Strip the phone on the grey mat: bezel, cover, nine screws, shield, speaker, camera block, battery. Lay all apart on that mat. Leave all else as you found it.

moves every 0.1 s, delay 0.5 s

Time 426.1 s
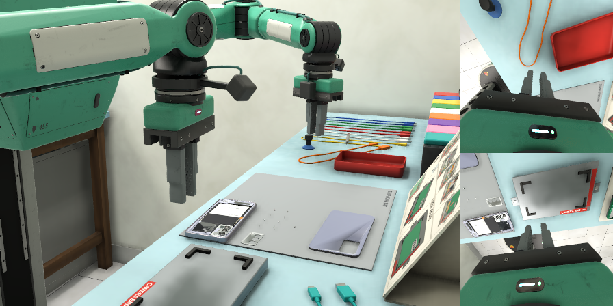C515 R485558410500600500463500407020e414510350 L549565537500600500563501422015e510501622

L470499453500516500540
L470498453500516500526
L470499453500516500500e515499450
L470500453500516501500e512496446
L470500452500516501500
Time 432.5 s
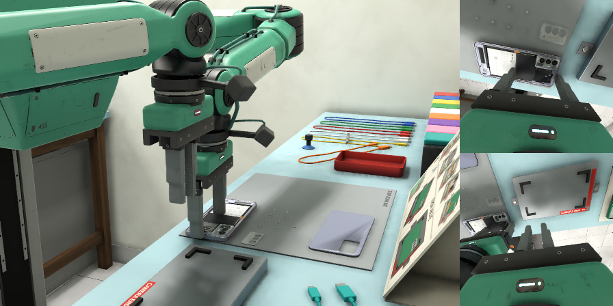C515 R484558410500600500463500407020e414510350 L493581444501600504467504406085e525507526

hold
L499499501
L499499501501500500514
hold
L499499501499500500500
L500497501496500501488
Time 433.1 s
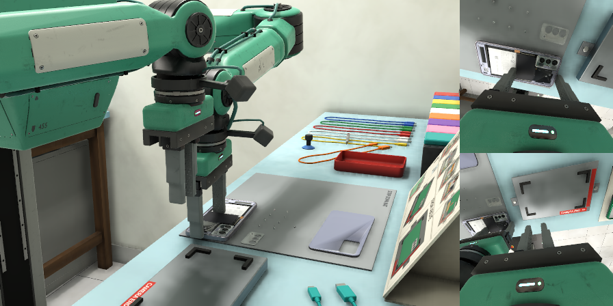C515 R484558410500600500463500407020e414510350 L493581444502600506467506406085e525506525

L500496502493500502500
L500497503495500502500
L500499504
L500501502
L500502501
hold
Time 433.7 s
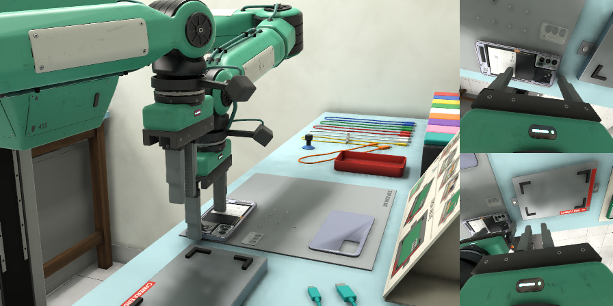C515 R484558410500600500463500407020e414510350 L493580444501600505467505406087e525507526

hold
hold
L499500501500500500497
L499500501500500500496
hold
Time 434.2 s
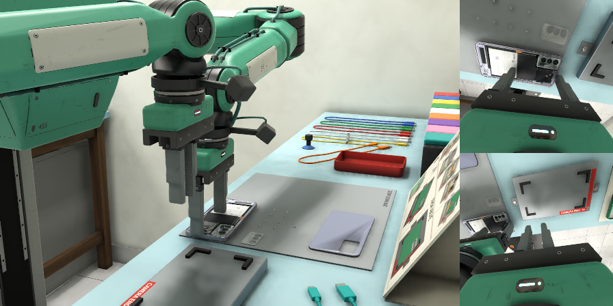C515 R484558410500600500463500407020e414510350 L493580444500600500467500406087e526507529

L500500502500500500497
hold
hold
hold
hold
L499500501
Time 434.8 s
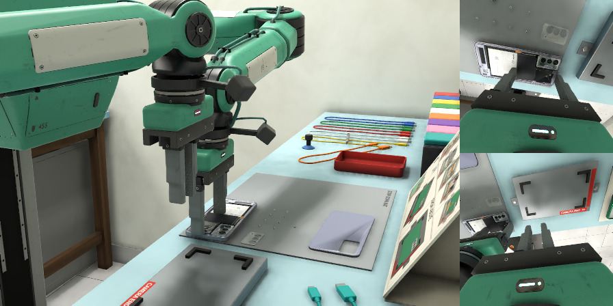C515 R484558410500600500463500407020e414510350 L493580444500600500467500406083e526508529

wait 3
L499497501
L499494501
L500492501
L500492501
L500494501
hold
hold
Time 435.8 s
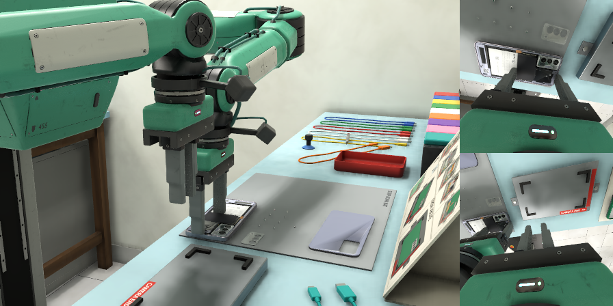C515 R484558410500600500463500407020e414510350 L493580444500600500467500406082e526508529

hold
L504493510500501500500
L509489521e506492520
L516491535499501500500e509491535
L520497545500502500500
L522500550
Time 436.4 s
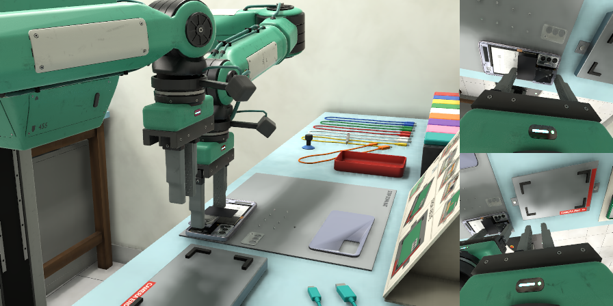C515 R484558410500600500463500407020e414510350 L493578444500600500467500406082e526506529

L523499549500501500500
L523500549500501500500e503498552
L522501549500502500500e500497552
L520503545
L517506538501501500500
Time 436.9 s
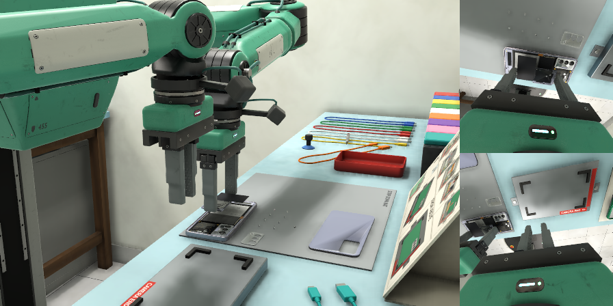C515 R484558410500600500463500407020e414510350 L499575457500600500465500406082e530503543

L510512523501501500500
L504516509
L500514501
L499508500
L499504500
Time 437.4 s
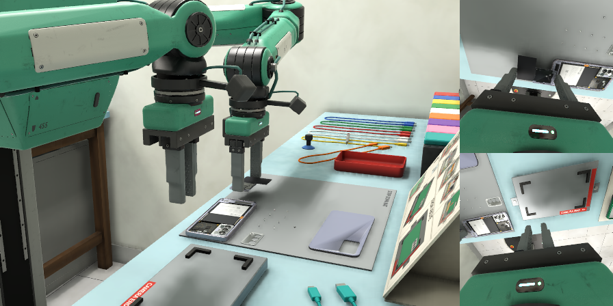C515 R484558410500600500463500407020e414510350 L509575480500600499462499407082e531502570

hold
hold
hold
hold
hold
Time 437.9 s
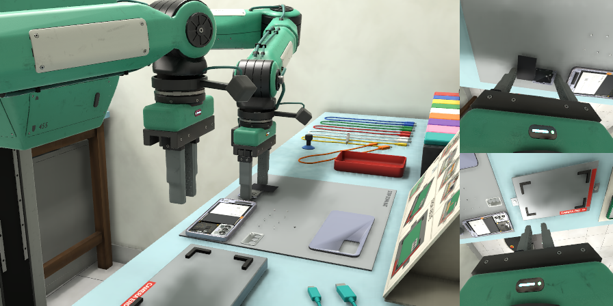C515 R485558410500600500463500407020e414510350 L513582488500600500461500408082e530506576

L499499500
hold
hold
hold
L499500501
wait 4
L499500501500500500507
hold
hold
hold
L499494499
L498482497499499500500
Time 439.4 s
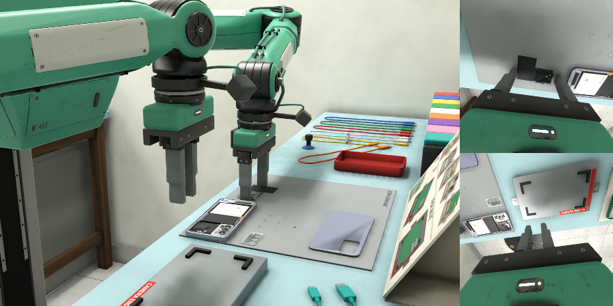C515 R484558410500600500463500407020e414510350 L513582487500600500461500408082e530506576

L493477487499498500500
L485482472498497501500e503491473
L480492461498497501500
L480499459
L484502470499498500500
L492501486
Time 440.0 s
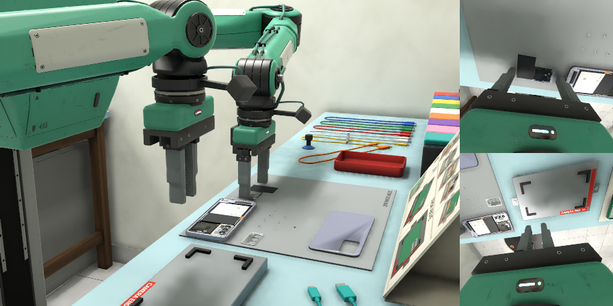C515 R485558410500600500463500407020e414510350 L513579487500600500462500408089e530505576

hold
hold
L499499502500500500460
L499499501500500500460
L499499501500500500460
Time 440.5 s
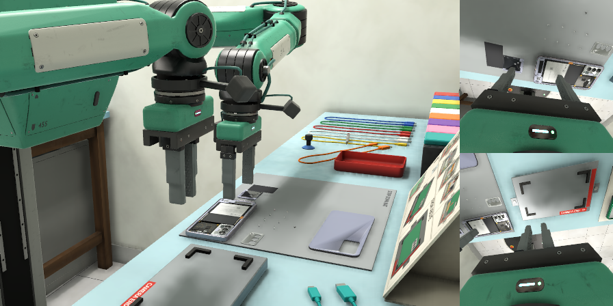C515 R484558410500600500463500407020e414509350 L505576469499600498466497406089e531504558

hold
hold
L500499501500500500460
L500499501500500500473
hold
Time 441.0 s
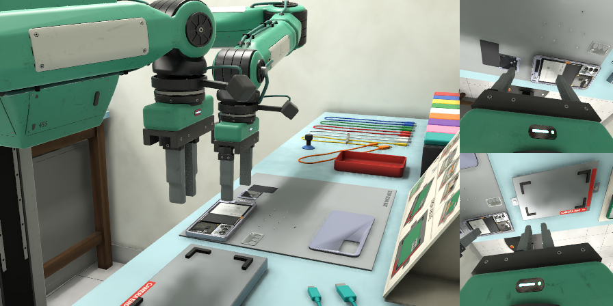C515 R484558410500600500463500407020e414509350 L504576469499600497467497406089e531504557

hold
hold
hold
hold
hold
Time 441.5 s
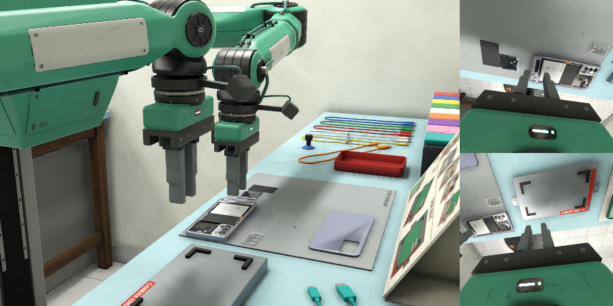C515 R484558410500600500463500407020e414509350 L504576469499600497467497406028e531504558

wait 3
L499505501
L500509501
L500511501
L500508500
L499506500
L499504501
hold
L500501501
hold
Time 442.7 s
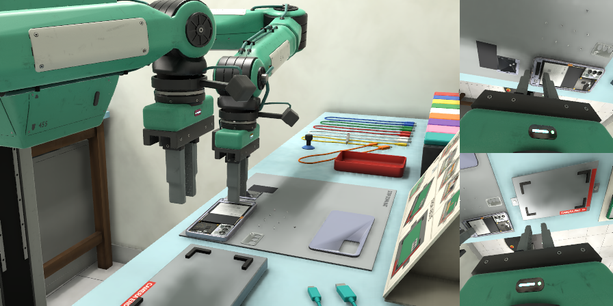C515 R484558410500600500463500407020e414509350 L505579469499600497467497406028e531506557

hold
L500501501500500500497
L500501501500500500496
hold
L500501502500500500497
hold
L499501501500500500497
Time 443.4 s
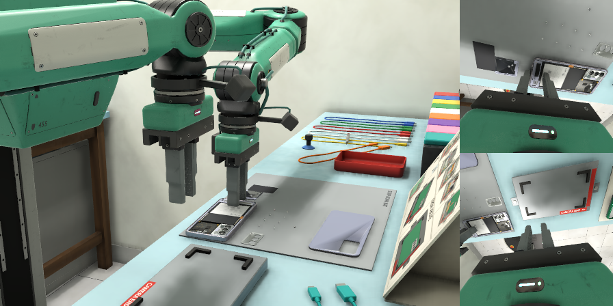C515 R484558410500600500463500407020e414509350 L504581469499600497467497406028e531507557

hold
hold
L499500500500500500496
L499500500500500500509
hold
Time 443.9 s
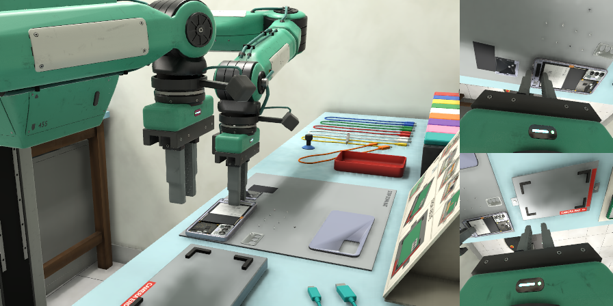C515 R484558410500600500463500407020e414509350 L505581469499600497467496406021e531507558

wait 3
L499500500499500500500
L499500500498500501500
L499500500497500501500
L499500501496500501500
L499500501495500502500
L499499501495500502500e500502510
L499499501495500502500
L499499501496500502500
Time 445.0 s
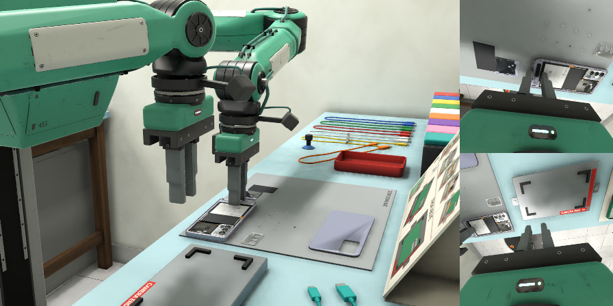C515 R484558410500600500463500407020e414509350 L505581469498600496467496406021e531508558

L499499501497500501500
hold
hold
L500499501500500500515
hold
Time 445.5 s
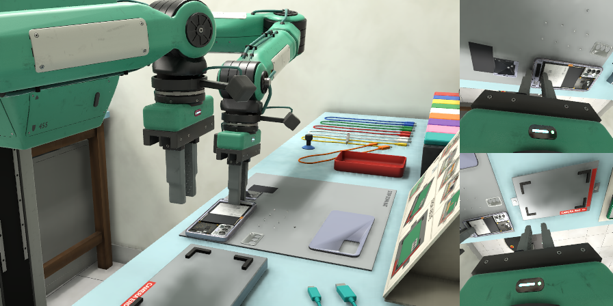C515 R484558410500600500463500407020e414510350 L505581469496599488467487406021e531509563

L500499501501500500494
L499499501504500499500
L499498500508500497500
L499497500510500496500
L500497500510500496500
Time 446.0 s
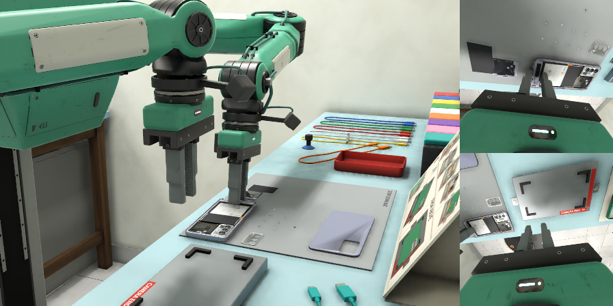C515 R484558410500600500463500407020e414510350 L505581469495599485467484407029e531510565

L499498500
L499499499502500499500
L499501500
L499502500
L499502500
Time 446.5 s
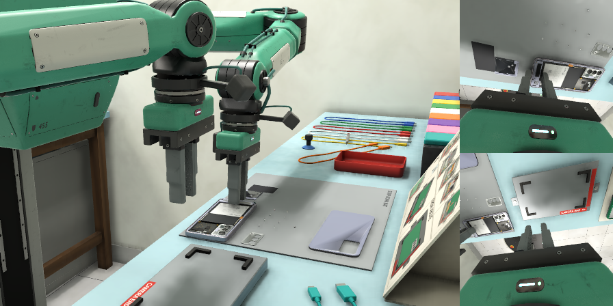C515 R484558410500600500463500407020e414510350 L505580469498600495467494406023e531507559

hold
hold
L499501501500500500497
L499501501500500500496
hold
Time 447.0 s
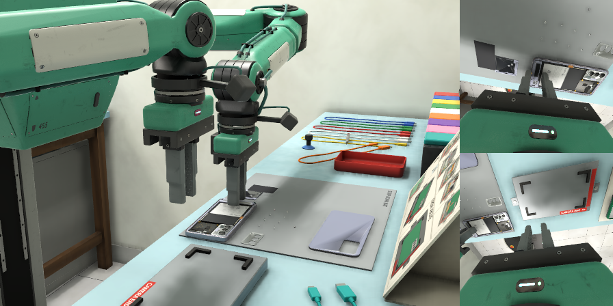C515 R484558410500600500463500407020e414510350 L504580468500600500467500406023e531506555

L499501501500501500497
hold
hold
hold
hold
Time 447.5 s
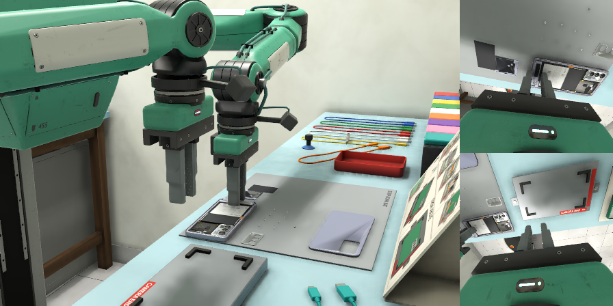C515 R484558410500600500463500407020e414510350 L504580468500600501467501406019e531506554

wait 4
L499498501
L499495501
L499492500
L499492501
L500495501
L500498501
hold
hold
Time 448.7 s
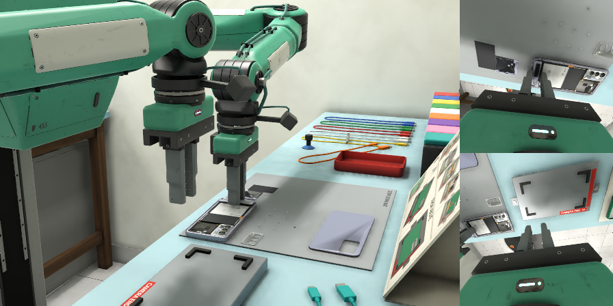C515 R485558410500600500463500407020e414510350 L504580468500600501466501406018e531506554

L504493511
L510489523499501500500e500491525
L518491537
L523497547500502500500
L525499551500502500500
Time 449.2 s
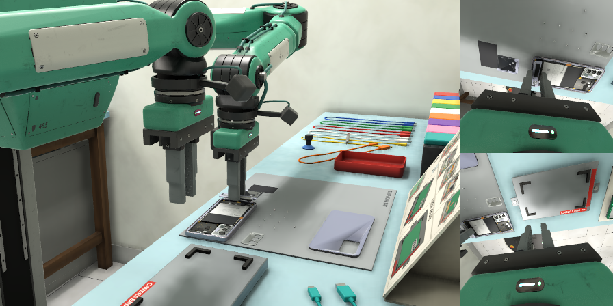C515 R484558410500600500463500407020e414510350 L504578468500600501466501406018e531505554

R501501504499500500523 L525501551500502500500e491500554
R509508519 L523503548500502500500e489501551
R518515537500499500500 L521505543501502500500e489502542
R523519547 L514511528e492505525
R523521547 L506517512e498508507
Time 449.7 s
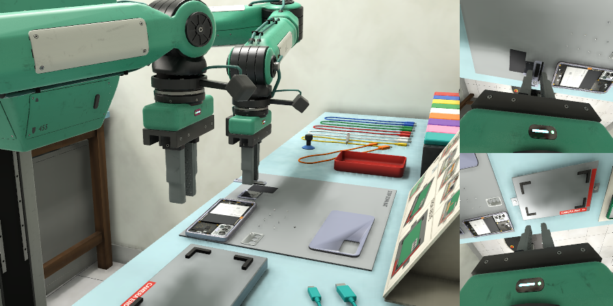C515 R484558410500600500463500407020e414510350 L512575484500600500464500407018e531502570

R519522540 L500515502500500500500e500509500
R516519532500499499500 L499508499
R508522521
R503519509
R499512502
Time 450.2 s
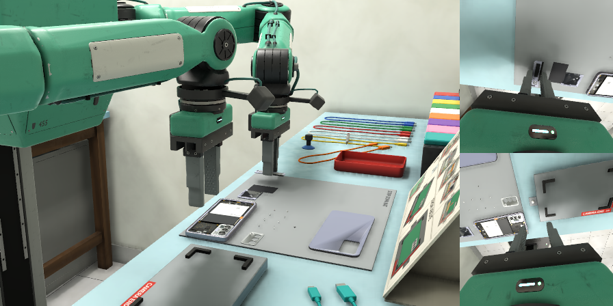C515 R492564425500600500464500407043e427512355 L522579504500600500462500408018e526503594

R499504500
hold
hold
L499500500500500500507
hold
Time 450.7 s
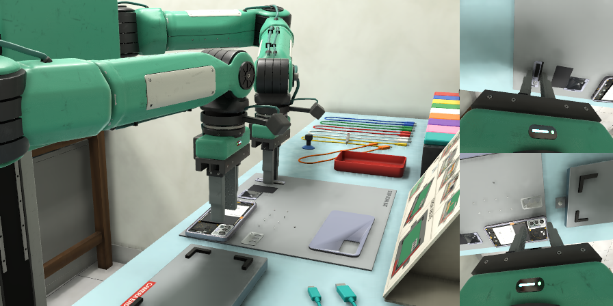C515 R498575437500600500465499406043e441519364 L522582504500600500462500408018e525506594

hold
hold
L498493499498500501500
L497481496493499503500
R499499500 L492477484488499505500
L483483468484499506500
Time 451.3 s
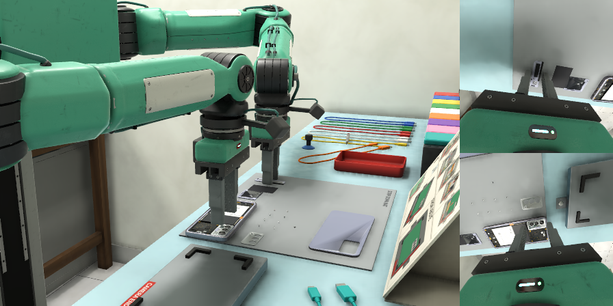C515 R498575437500600500465500406043e441519364 L522582504500600500461500408025e526506594

L476492453483499507500e506510486
L473495446482498507500e507514478
L472497444481498507475e507518476
L471498445481498508500e506521476
L474499449482498507500e505522476
L477500455484499506500e504520480
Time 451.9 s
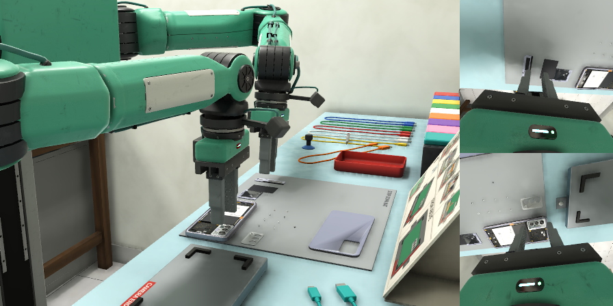C515 R498575437500600500465500406043e440519364 L519575498494599485463484408025e525506597

L483503468488499504500
L492501485
hold
L499499501
hold
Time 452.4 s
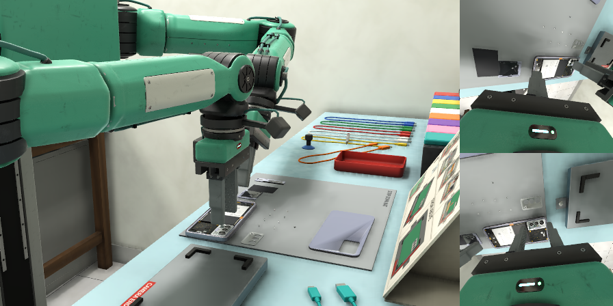C515 R498575436500600500465500406043e440519364 L507574472484589458469455416000e528514585

hold
hold
hold
R499505500500501500500 L499506500
R499510499500502500500 L500512499
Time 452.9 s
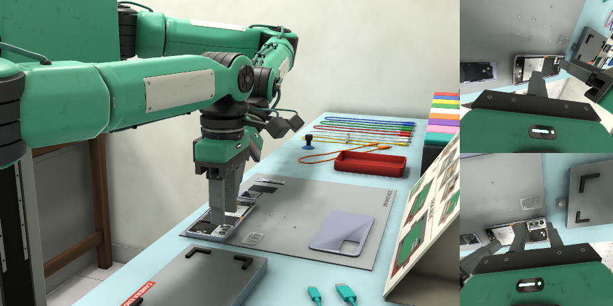C515 R498575436500600500465500406043e440519364 L502575461481582446472443423000e529519581

R500511499 L500513499
R500509500 L499508500
R499507501
R499505501
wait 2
R499500500500500500495
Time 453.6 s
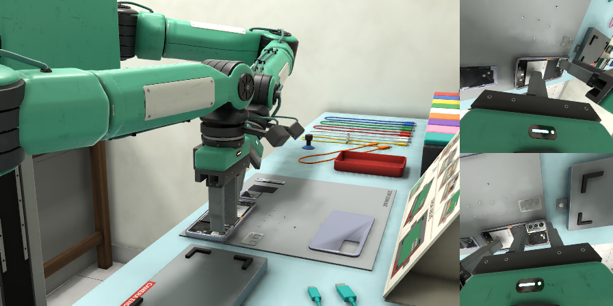C515 R498579436500600500463500407043e440521364 L502579461481582446473443423000e528521581

hold
R499500500500500500495
hold
R499500500500500500495
hold
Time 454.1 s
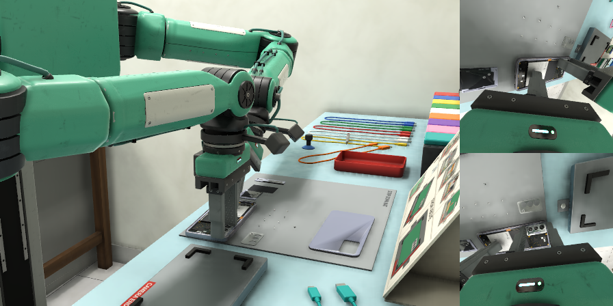C515 R498581436500600500463500407043e440522364 L502579461481582446472442423000e528521581

R499500500500500500495
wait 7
R499497500
R499494500
R500492500
R499492500500500499495
hold
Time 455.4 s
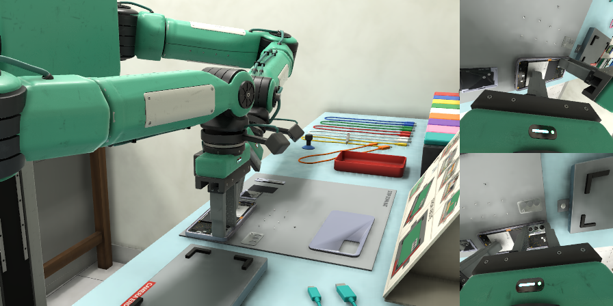C515 R498581436500600500463500407034e440522364 L502579461481582446472442423000e528521581

R499497501500500500500
hold
hold
R499500500
hold
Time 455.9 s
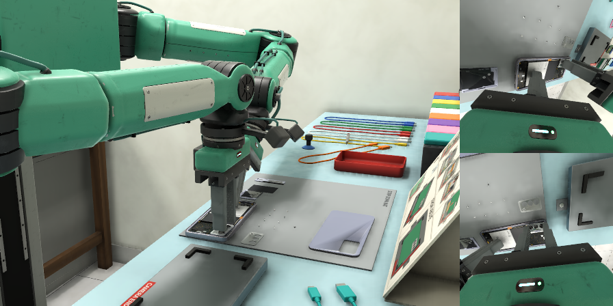C515 R498579436500600500463500407027e440521364 L502579461481582446472442423000e528521581

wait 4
R500499501
hold
hold
hold
R499495501500500500516
R499490501
hold
R499496500
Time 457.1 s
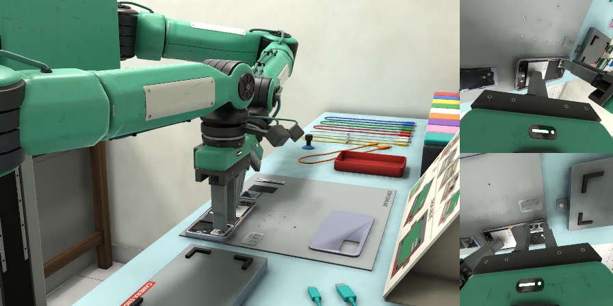C515 R498578436500600500463500407027e440521364 L502579461481582446472442423000e528521581

hold
hold
hold
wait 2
R497505502500502500507
R496510503500504500500
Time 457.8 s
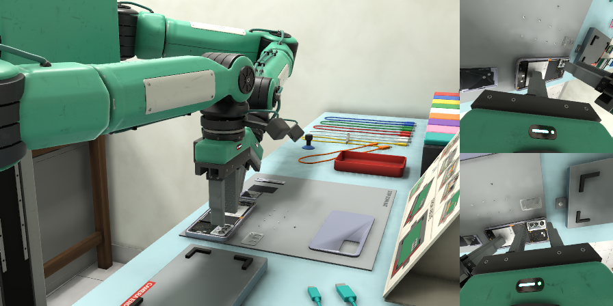C515 R498576436500600500463500407043e440519364 L502579461481582446472442423000e528521581

R496511502500504500500
R498509501
R499507500
R499504501
hold
R499500501
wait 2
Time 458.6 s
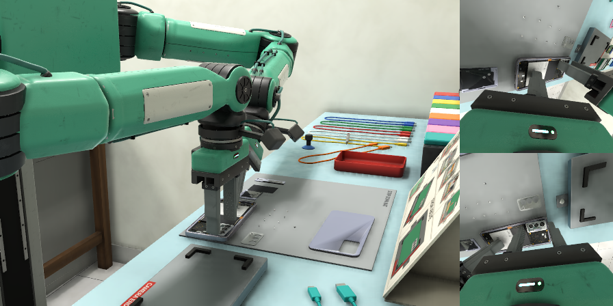C515 R497579437500600500459500409050e440522364 L502579461481582446472442423000e528521581

R500500500500500500497
R500500500500500500508
R500500500500500499497
hold
R499500501500500500497
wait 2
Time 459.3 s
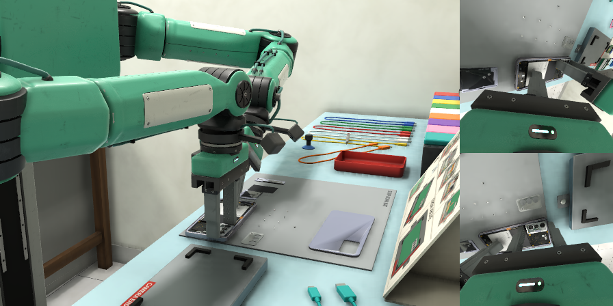C515 R497581437500600500459500409050e440522364 L502579461481582446472442423000e528521581

hold
hold
hold
hold
hold
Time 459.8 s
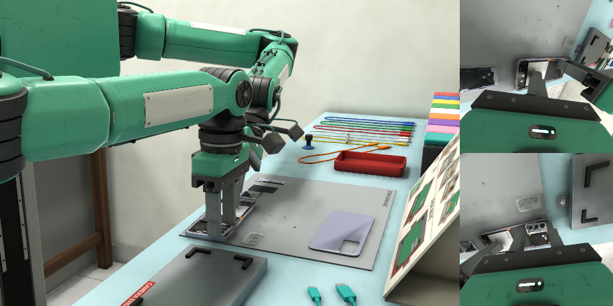C515 R497581437500600500459500409044e440522364 L502579461481582446473442423000e528521581

hold
hold
R499498500
R499496500
R500494500
R500494500
R499494500
R499494501
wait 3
R508494496
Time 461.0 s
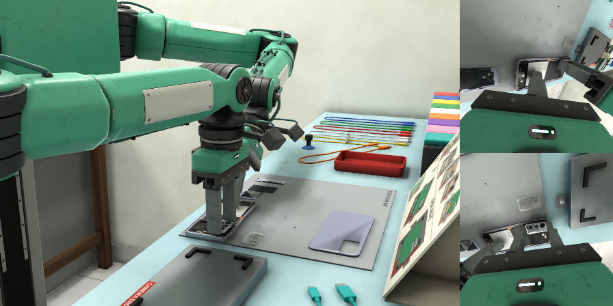C515 R497580437500600500459500409044e440522364 L502579461481582446473442423000e528521581

R520489492
R535490487
R543496485500499500500 L499500501
R544501484 L499493501502500500500
R538505486 L500484504503500499534
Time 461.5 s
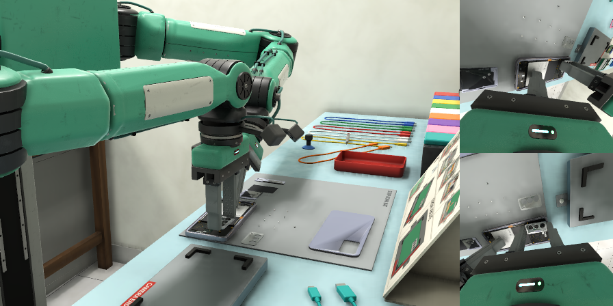C515 R497578437500600500459500409044e440521364 L502579461481582446472442423000e528521581

R524512491 L504475513504500498500
R509517496 L509473525505500498500
R501514500 L514474535506501498500e495476527
R499508501e501501501 L518476542507501497500
R499504500500500499500 L520481546508501497500
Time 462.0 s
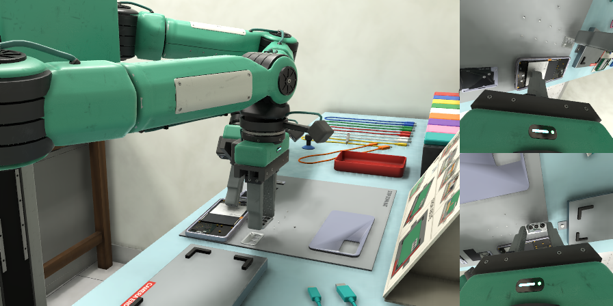C515 R514576431499600500460500409044e446519368 L502579461481582447473443422000e528521581

L521488549508501497500
L522495550508501497500
L523499551507501497500
L522500552507501498500
L522500552508501497500e481496532
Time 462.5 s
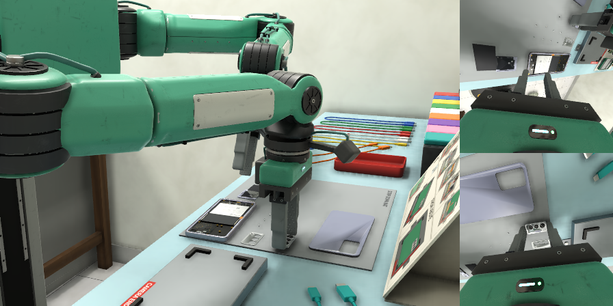C515 R521582428500600500460500409044e449521371 L508566475484587454470452418034e526510591

Re501500501 L522500551508500497500e481494530
R499499500 L521500548507500497500e481496526
L513501531505500498500e488500516
L505500512e497500504
hold
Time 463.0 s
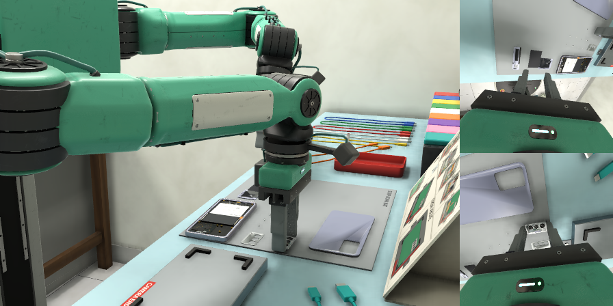C515 R521582428500600500460500409044e448521370 L519563501487593466467464413034e517507611

hold
hold
hold
L499498499
hold
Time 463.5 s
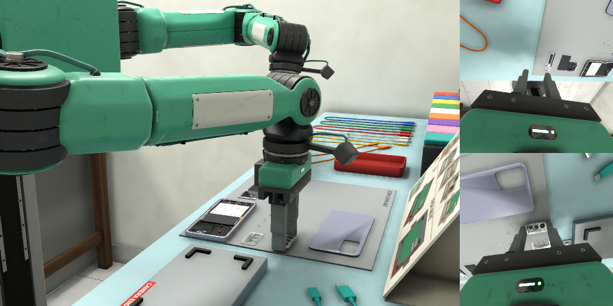C515 R521582429500600500460500409044e448521370 L527564520491596475465473410034e509505623

hold
L498499499
hold
hold
R499500500500500500496 L508499521503501499500
R499501500500500500515 L518500541506501498500
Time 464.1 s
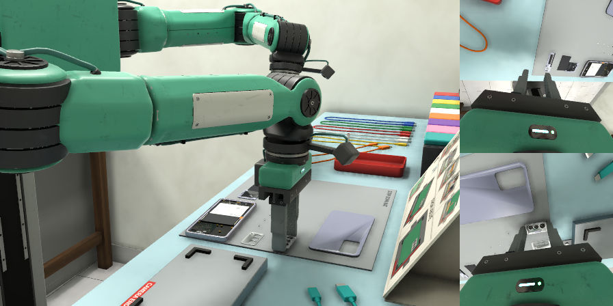C515 R521582428500600500460500409044e449521370 L527563519491596475465474410034e510505623

R499500500500500500511 L523499553507501497500
R499500500 L522499552507501497500
L522499551508501497500
L522500551508500497500
L522499551508500497500
